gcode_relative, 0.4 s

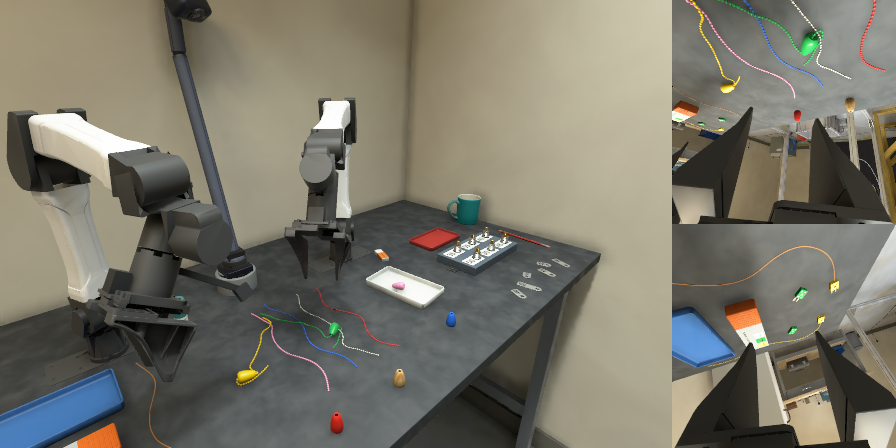R 340 -258 133, 24 -51 -83, 97 13 20, 60. L 286 57 131, 36 -41 -84, 76 65 1, 60. Camera 786 -318 476, -72 60 -36, 64 76 -2

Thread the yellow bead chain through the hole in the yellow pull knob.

M2
